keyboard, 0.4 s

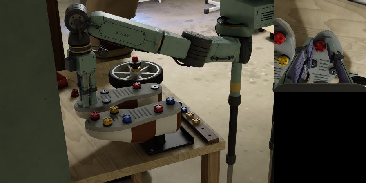R -185 605 1225, 0 100 0, -55 0 83, 31. Base. Camera 756, -2 44 90, 100 5 0

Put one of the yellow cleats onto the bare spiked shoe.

> d13 r26 w2 q23 z5
